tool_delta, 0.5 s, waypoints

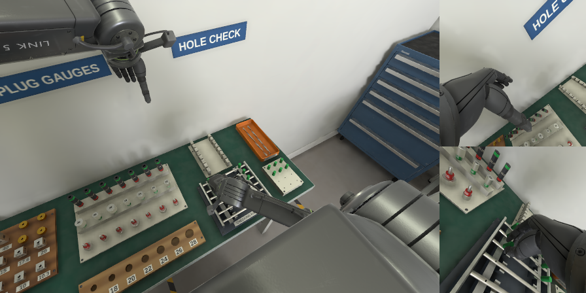R -11 669 311, 3 100 3, -50 -1 87, 7, tips 12 28 105, 18 49 106, 3 47 105, -8 34 55, -18 33 50. L -188 278 401, 0 100 0, 48 0 -88, 81, tips 13 10 103, 18 -89 104, 3 -90 105, -11 -90 102, -24 -88 86. Base. Head -29 52. Camera 1556, 0 79 62, 100 0 0

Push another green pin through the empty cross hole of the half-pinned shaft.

R492489484486504501507t500498500i500504500m500505500r500500500l500500500 L500500500 B499499501
